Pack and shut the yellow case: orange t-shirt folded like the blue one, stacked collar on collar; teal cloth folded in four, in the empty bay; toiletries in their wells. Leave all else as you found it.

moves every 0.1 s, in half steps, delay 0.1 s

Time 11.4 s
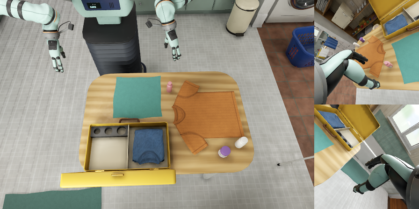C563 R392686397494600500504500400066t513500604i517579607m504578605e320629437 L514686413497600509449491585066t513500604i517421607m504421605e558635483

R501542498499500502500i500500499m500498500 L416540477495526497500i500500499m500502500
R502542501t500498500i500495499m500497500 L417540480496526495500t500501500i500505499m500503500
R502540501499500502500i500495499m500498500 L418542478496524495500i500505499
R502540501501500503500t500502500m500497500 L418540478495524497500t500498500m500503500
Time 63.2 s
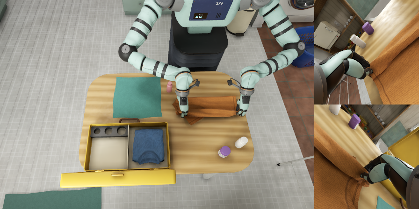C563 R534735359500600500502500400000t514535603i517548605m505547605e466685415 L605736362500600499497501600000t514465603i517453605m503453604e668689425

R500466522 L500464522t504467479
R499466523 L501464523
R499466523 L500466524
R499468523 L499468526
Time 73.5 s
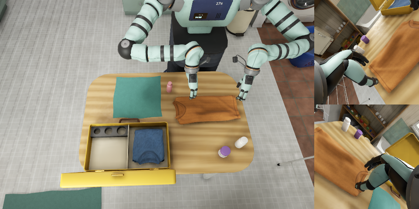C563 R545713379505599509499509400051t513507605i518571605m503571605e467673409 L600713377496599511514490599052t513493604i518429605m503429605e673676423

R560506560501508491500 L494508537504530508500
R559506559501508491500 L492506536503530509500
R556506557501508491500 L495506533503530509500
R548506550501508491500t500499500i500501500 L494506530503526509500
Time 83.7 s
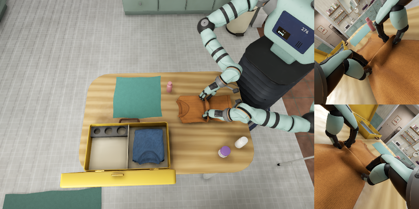C563 R567742382492599485404489474003t512535601i513551603m503551603e565689463 L569742355491599513598511484003t514463601i518448603m503447603e667700332

R502500501501500503500t504527484i501479491m501490496 Lt502474484
Rt503528483m501488496 Lt502473484i495520491m501511496
Rt503529482 Li498522490
Ri498478490m500488495 Li500523490
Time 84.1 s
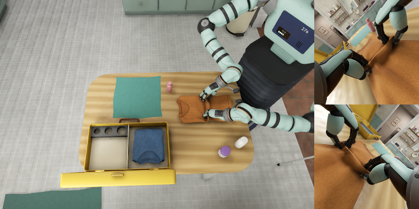C563 R567742382491598485404487474003t514535602i519550604m504551604e565690463 L569742356490599513598512484002t514462601i516448604m504448604e668700332

Rt504529482 L503500499499500502500t504473483m500511495
Rt504530482i499477489
Rm501488495 Li499524489
R502502504500502500500
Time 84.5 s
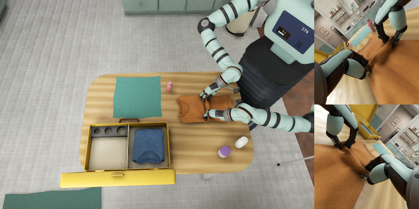C563 R567742382491598485404487474003t513535602i517550604m503550604e565689463 L569742355489598513598513484002t515462601i518448605m504448604e668700332

Rt504531481 L500500500
hold
Rt504531481m501487494 Lt504472482
Ri498477488
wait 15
R502496501 L502494501
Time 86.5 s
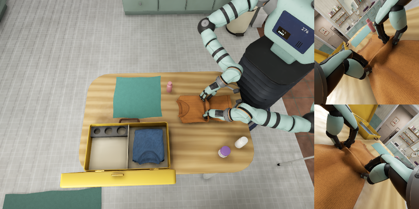C563 R567742382490598485404487475003t514535602i518550604m503550604e565690463 L569742356489598513598513484002t514462601i517448605m504449604e668700332

R502488501 L502488501
R501480503501500498500 L500478500499500497500m500511495
R501472503499500497500i498476488e491482499 L502470501
R503466502499500497500 L502466501499500497500
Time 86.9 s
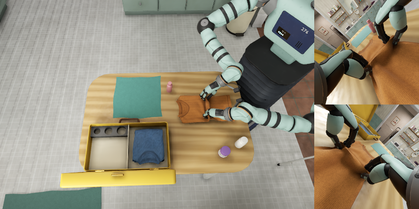C563 R567739382491599485404488475003t514535603i518550604m503549605e565689463 L569739355490599513598512484001t514463602i516448605m503450604e668699331

R503462502 L502464501
R501462503501500498500t504532480 L502462501501500498500
R501464503 L502462501
R502464501499500497500 L502462501499500497500i500525488
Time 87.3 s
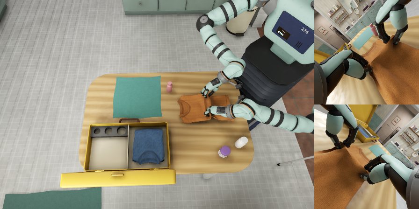C563 R567732382493599486404489474003t514534603i518550605m503549605e563685463 L569732355491599513598511484001t514463602i516448605m502450604e667695329

R503462499499500497500 L502464501
R502464501501500498500 L501464503499500497500t504471482
R501464503501500498500 L501462503
R501462503501500498500e492476497 L502464501501500498500
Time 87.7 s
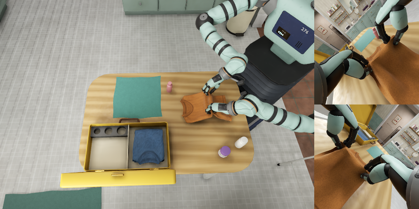C563 R567724382495599486404491474003t514534603i518549605m503549605e562682463 L569724355493599513598509484001t514463602i518448605m502450604e665691327

R502462501499500497500e492474497 L502462501502500497500
R502464501 L502462501
R502464501501500498500 L502464501499500497500m502511495
R501462503 L502464501
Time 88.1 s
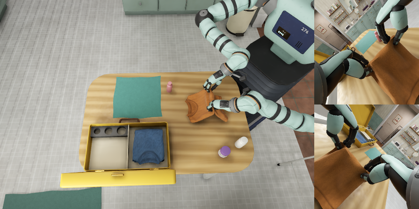C563 R567715382496599486404493474003t514534603i518549605m503549605e560676462 L569715355495599514599507484001t515462602i518448605m503450604e663685325

R501462503499500497500 L502462501
R502464501 L502462501499500497500m500511495
R502464501501500498500 L502464501t503471481
R502462501501500498500 L500462500
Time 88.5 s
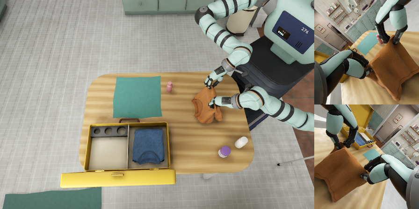C563 R567709382498599486404494474003t514534603i518549605m503549605e559672462 L569709355497599513599505484001t515463602i518448605m504450604e662682324

R502462501499500497500 L502462501501500498500
R502464504 L501464503e489486502
R502464504 L502464501499500497500e489486502
R502466501499500497500 L502466501
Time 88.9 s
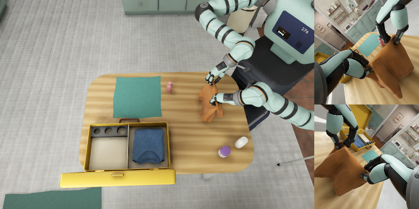C563 R567700382499599486403495474003t514534603i518549605m503549605e557665462 L569700355498599514599504484001t515463602i518448605m504450604e660676323

R502470501 L502470501
R501474503501500498500 L502474501
R501480503 L502482501501498498500
L502490501
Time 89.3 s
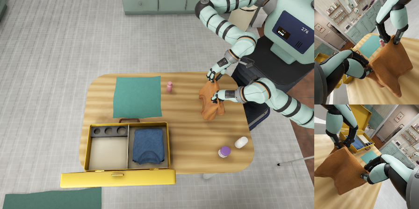C563 R567695382501599486403497474003t514534603i518549605m503549605e557662462 L569695355499599514599504485001t515463602i518448605m504450604e659674323

L502494501
hold
hold
hold
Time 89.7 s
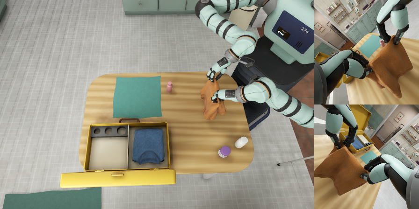C563 R567695382501599486403497474003t514534603i518549605m503549605e557661461 L569695355499599514599503485001t515463602i518448605m504450604e659673322

hold
hold
hold
hold
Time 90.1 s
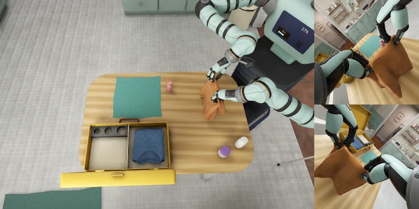C563 R567695382501599486403497474003t514534603i518549605m503549605e557661461 L569695355499599514599503485001t515463602i518448605m504450604e659673322

hold
hold
hold
hold
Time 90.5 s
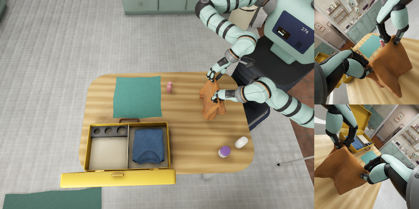C563 R567695382501599486403497474003t514534603i518549605m503549605e557661461 L569695355499599514599503485001t515463602i518448605m504450604e659673322

hold
hold
hold
hold
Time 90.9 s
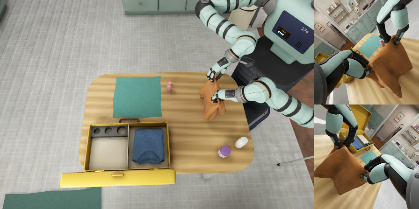C563 R567695382501599486403497474003t514534603i518549605m503549605e557661461 L569695355499599514599503485001t515463602i518448605m504450604e659673322

hold
R502494501499498504500 L503494502498500503500
R502490501497498508500 L503490502497498508500
R503488502497496512500 L506488502498496513500
R502486501497494515500m501487494 L508486503499494516500
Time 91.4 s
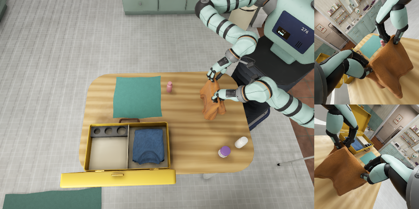C563 R567694382498599485404494473003t514534603i518549605m503549605e557661461 L569694355496599513599506486001t515463602i518448605m504450604e660673322

R502484501498494518500 L508484503498492518500
R501482503498492521500 L508482503497492519500
R501482503497492522500 L509484504495492521500
R502482501495492521500 L509484504495492521500
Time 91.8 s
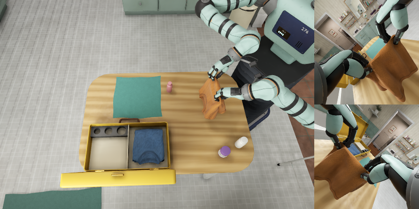C563 R566691382485597483407481469002t514535603i518550605m502549605e557660461 L570691355482598511598519491001t515462602i518448605m504450604e664676320

R502482501495492521500 L508482503495492521500
R501484503495492521500 L508482503497492522500
R501484503495492521500 L508484503498492521500
R501484503497492522500 L507484504497494519500
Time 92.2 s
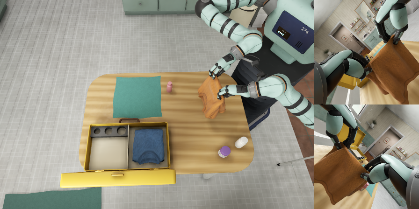C563 R566688382471593478414465464002t514535603i518550605m502549605e557660462 L571688355466594506594535496001t515462602i518447605m504450604e669680320

R501484503497494522500 L507484504495492521500
R501482503497494519500 L509484504495492521500
R502484501497492519500i498475487m502486493 L508484503497494519500
R502486501498494518500 L506488502498494518500
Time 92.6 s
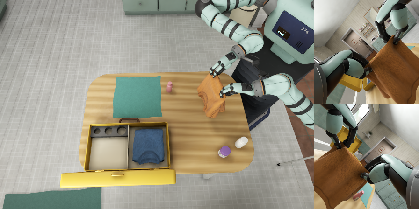C563 R565685382458587474423451460002t515535603i518550605m502550605e557660463 L572684356451587501587549500001t515462602i518447605m504450605e672686321

R501488503498496513500 L505490503498494513500
R501492503498496511500 L505490503498496511500
hold
hold
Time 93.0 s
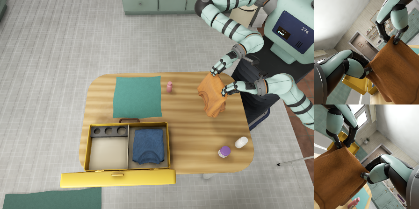C563 R564683382450581471430442458002t515536602i517551605m504550606e556660463 L572682356442582498581558502001t514461602i518447605m504449605e674690322

R502496501
hold
hold
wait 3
B500498503
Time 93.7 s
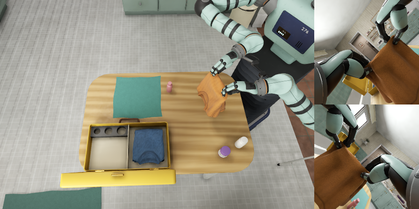C563 R564682382449581471431441458002t515536602i517551605m504550606e556660463 L572682356442581497581558502001t514461602i518447605m504449605e674691322

B499492510
B499484520
B499476530
B498468539
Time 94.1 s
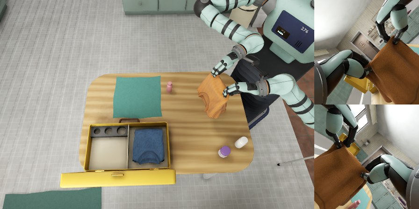C563 R565682380450581469433441455002t515536602i517551605m504550606e552660462 L574682355442581495581558506001t514461602i518447605m504449605e678691328

B498461548
B498455556
B498450562
B498445568
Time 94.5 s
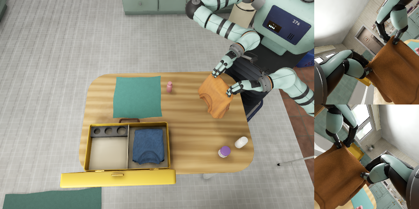C563 R566682380455581462439441447002t515536602i517551605m504549605e543660459 L578682355443581487579558517001t514461602i518447605m504449605e684691341

B499441572
B499439575
L496498502 B499438577
B499437578
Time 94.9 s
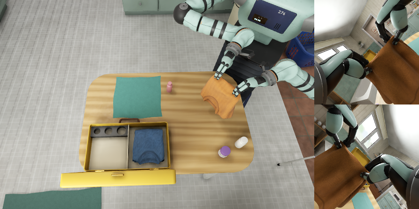C563 R567682377465581453452441434001t516536602i517551605m504549605e528660449 L585682356447581475574558534001t514461602i518447605m504449605e692691365

Rt502531480 B498438577
B498440575
B499442572
B499446567
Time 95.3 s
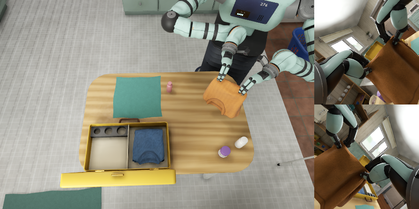C563 R570682376477581446469441425001t517536602i517551605m504548605e515660436 L591682359455581463564558550001t513461602i518447605m504449605e693691393

B498451561
B498457553
B499463546
B499470538
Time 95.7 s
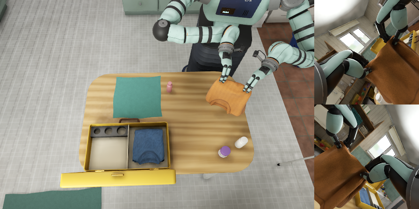C563 R571683374488581443484441421001t518536602i517551605m504548605e506660423 L596682362463581455553558562001t513461602i518447605m504449605e690691415

B498477528
B499485518
B500493508
Lm501513494 B500495502
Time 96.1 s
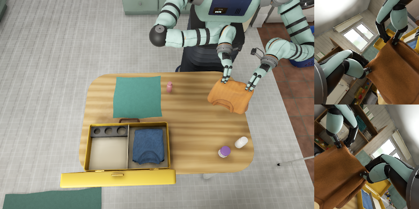C563 R572682374493581442491441419001t518536602i517551605m504548605e503660416 L598682364467581452547558566001t513461602i518447605m504449605e687691425

B501490500
B503481501
B504472502
B505463502
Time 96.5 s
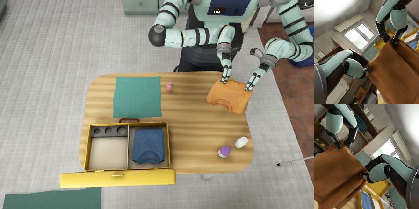C563 R570682373493581442493441419001t518536602i517551605m504548605e499660415 L596682364467581452546559566001t513461602i518448605m505448605e682691426

B506455503
B508449504
B508444504
B508439505
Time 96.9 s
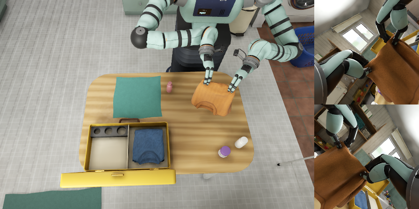C563 R550682371494581442493441419000t518536602i517551605m504548605e480660412 L576682362468581451546558567001t513461602i518448605m505448605e663691424

B509436505
B510434505
B510433505
B510433505
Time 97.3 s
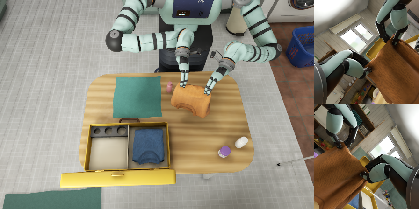C563 R524682367495581442494441419000t518536602i517551605m504548605e453660407 L550682358468581451545558568001t513461602i518448605m505448605e636691422

B509436505
B508439504
B508443504
B508449504
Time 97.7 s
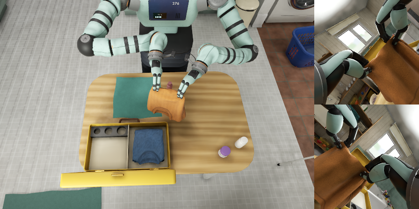C563 R497683363496581442495441419000t518536602i517551605m504548605e426660402 L522682354469581450544558568001t513461602i518448605m505448605e608691420

B507455503
B505462503
B504471502
B503480501
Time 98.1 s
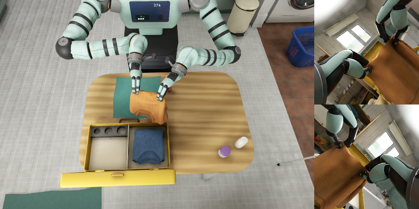C563 R477683359497581442496441419000t518536602i517551605m504548605e406660398 L503683351470581450543558569001t513461602i518448605m505448605e589691418

B502488501
hold
hold
hold
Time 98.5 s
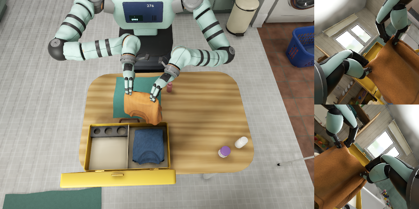C563 R472682358497581441496441419000t518536602i517551605m504548605e401660397 L498682350470581450543558569001t513461602i518448605m505448605e583691417

hold
hold
hold
hold
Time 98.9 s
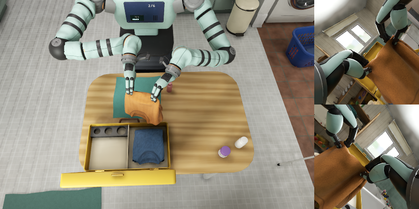C563 R472682358496581441496441419000t518536602i517551605m504548605e400660397 L499682350470581450543558569001t513461602i518448605m505448605e583691417

hold
hold
hold
hold
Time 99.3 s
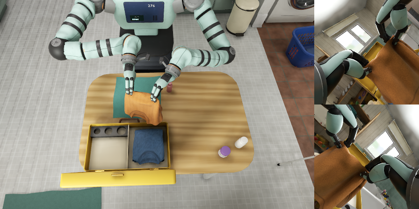C563 R473682358496581441496441419000t518536602i517551605m504548605e400660397 L499682350470581450543558569001t513461602i518448605m505448605e583691417

hold
hold
hold
hold
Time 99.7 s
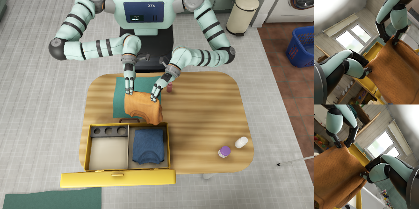C563 R473682358496581441496441419000t518536602i517551605m504548605e400660397 L499682350470581450543558569001t513461602i518448605m505448605e583691417

hold
hold
hold
R499496502
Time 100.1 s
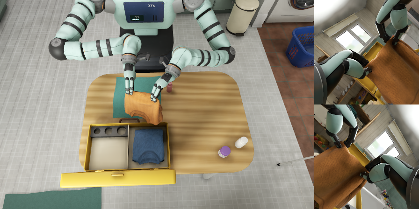C563 R473682358496581441496441419000t518536602i517551605m504548605e400660397 L499682350470581450543558569001t513461602i518448605m505448605e583691417

R501496496500498500500 L501496496500498500500
R502496487500496500500 L502498487500496500500
R501498477497494501500 L505498479498492499500
R502498468497492501500 L504496473497490501500
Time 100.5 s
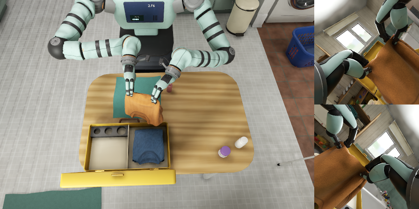C563 R473682356497581441498441419000t518536602i517551605m504548605e400659397 L499683348471581449541558570001t513461602i518448605m505448605e583691416

R501498462500490500500 L504496469497490501500
R502496458498488499500 L505498465497488501500
R502496458498488499500e491480503 L506498463497488501500
R502498458498490499500e493482503 L506498463497488501500
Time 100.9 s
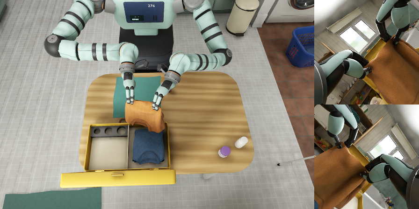C563 R474683346502580440504440420000t518536602i517551605m504547605e398656398 L500683340475580446535560572001t513461601i518448605m505448606e579691415

R504496459497490501500e496488502 L506498463497488501500
R502496458497488501500e496492502 L503498463497488501500
R502498458498488499500e497494501 L503498463497488501500
R500498457498488499500e500494500 L503498463497486501500m499514493
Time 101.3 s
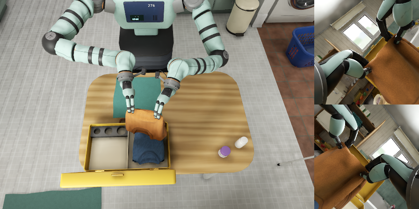C563 R475683336506580440511439421000t518536602i517551605m504547605e397653398 L502683331480579443528561574001t512461601i518448605m505448606e574691412

R501498455498488499500e500496500 L503498463496486499500
R502498458498490499500e504498498 L503498463497488498500
R501498460497490501500e507498497 L503498463498490499500
R500498457497488501500e507498497 L503498463497490501500
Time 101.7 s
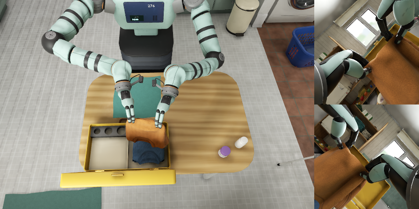C563 R476683325512579440518439423000t519537602i517551605m504547605e397652398 L503684320486579440521562576001t512461601i518448605m505448606e568690408

R500498457498490499500e513500495 L503498463
R502500458498492499500e516504494 L503500461497498501500
R503498456e523506491 L504500459
R501500455496498499500e526508491 L503502461497500501500
